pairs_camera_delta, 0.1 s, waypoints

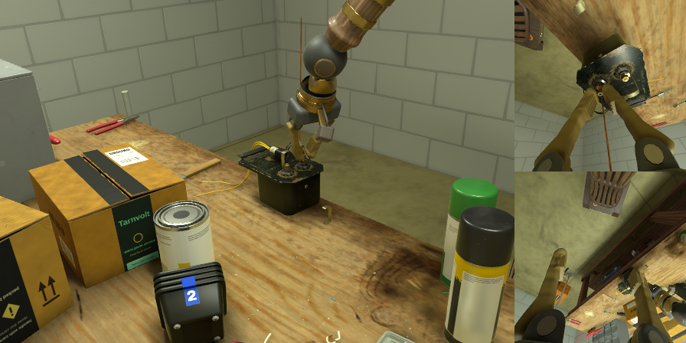R 373 -374 968, 6 90 42, -37 41 -83, 100. L 93 -40 916, -9 70 71, -92 21 -32, 8. Camera 468, -6 -91 -42

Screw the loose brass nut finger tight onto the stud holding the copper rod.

R: position x=+0 y=+0 z=+0 rotation rx=+0.0 ry=+0.0 rz=+0.1 | L: position x=+0 y=+1 z=+1 rotation rx=+0.6 ry=+0.0 rz=-0.3 grip=-1
